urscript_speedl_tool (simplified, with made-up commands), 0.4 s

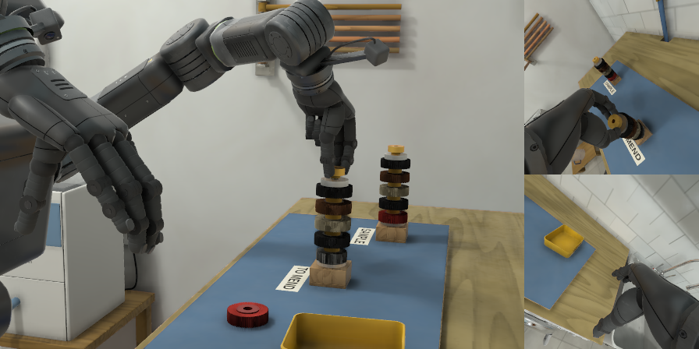R -147 151 575, 0 100 0, 96 0 -27, 96, tips 15 -12 123, 21 106 124, 4 106 125, -13 107 122, -28 104 102. L 109 172 1023, 0 100 0, -45 0 -89, 20, tips 14 -29 124, 24 -65 125, 6 -64 125, -10 -43 56, -22 -42 51. Camera 1233, 0 18 98, 100 -1 0

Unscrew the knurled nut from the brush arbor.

right: speedl(in_tool([0.003, -0.001, -0.001, 0.00, 0.00, 0.00]), a=5)
right: rq_move(0)
right: set_thumb([0.000, 0.000, 0.000])
right: set_index([0.000, 0.000, 0.000])
right: set_middle([0.000, 0.000, 0.000])
right: set_ring([0.000, 0.000, 0.000])
right: set_little([0.000, 0.000, 0.000])
left: speedl(in_tool([-0.002, -0.003, -0.002, -0.01, 0.01, -0.04]), a=5)
left: rq_move(240)
left: set_thumb([0.000, 0.000, 0.000])
left: set_index([0.000, 0.000, 0.000])
left: set_middle([0.000, 0.000, 0.000])
left: set_ring([0.000, 0.000, 0.000])
left: set_little([0.000, 0.000, 0.000])
